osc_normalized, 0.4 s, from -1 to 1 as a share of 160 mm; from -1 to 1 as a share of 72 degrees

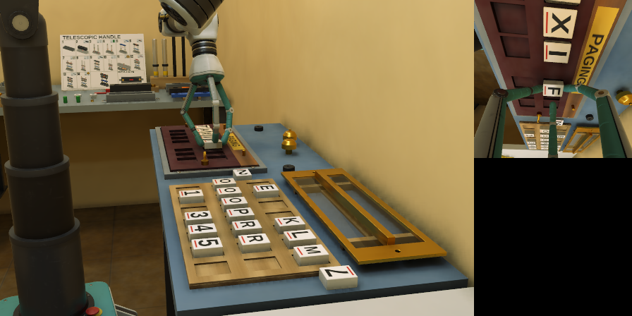R 395 -122 40, -4 -40 -91, 82 -54 20, 41, tips 0 -29 199, 25 15 199, -19 11 198. Base. Camera 25 -1263 360, 34 90 -29, 94 -35 0

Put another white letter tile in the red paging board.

[0.001, 0.009, -0.028, 0.000, 0.001, -0.005, 0.71, 0.000, 0.000, 0.000, 0.000, 0.000, 0.000, 0.000, 0.000, 0.000, 0.000, 0.000, 0.000]
